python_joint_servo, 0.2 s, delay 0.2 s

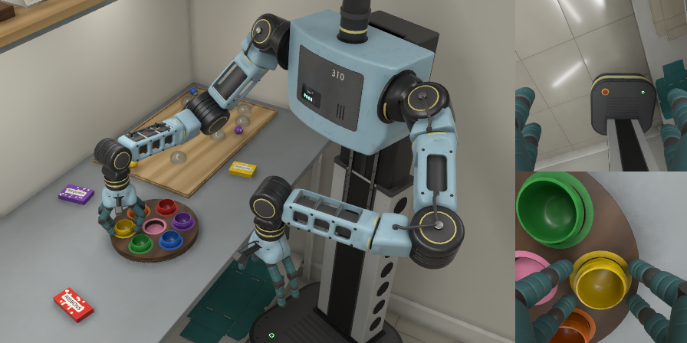R joints 29 21 -17 74 26 -97 37, 524 -291 42, 0 0 -100, 89 -46 0, 47, tips 19 -32 131, 19 31 131, -19 32 131, -19 -32 131. L joints 56 45 -72 114 -114 93 -26, 411 151 135, 0 0 -100, 0 -100 0, 112, tips 19 66 131, 19 -66 131, -19 -66 131, -19 66 131. Torso joints 776. Base. Camera 986 787 1051, -52 -61 -59, -77 64 2
right.servo_j([0.502, 0.370, -0.297, 1.289, 0.462, -1.694, 0.639])
right.gripper.move(0.047)
right.move_thumb(0.019, -0.032, 0.131)
right.move_index(0.019, 0.031, 0.131)
right.move_middle(-0.019, 0.032, 0.131)
right.move_ring(-0.019, -0.032, 0.131)
left.servo_j([0.976, 0.791, -1.250, 1.982, -1.992, 1.620, -0.458])
left.gripper.move(0.112)
left.move_thumb(0.019, 0.066, 0.131)
left.move_index(0.019, -0.066, 0.131)
left.move_middle(-0.019, -0.066, 0.131)
left.move_ring(-0.019, 0.066, 0.131)
torso.move(0.776)
base.move(0.000, 0.000, 0.000)

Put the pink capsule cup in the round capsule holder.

right.servo_j([0.367, 0.458, -0.221, 1.507, 0.513, -1.775, 0.648])
right.gripper.move(0.048)
right.move_thumb(0.019, -0.033, 0.131)
right.move_index(0.019, 0.032, 0.131)
right.move_middle(-0.019, 0.033, 0.131)
left.servo_j([0.976, 0.792, -1.250, 1.984, -1.993, 1.621, -0.457])
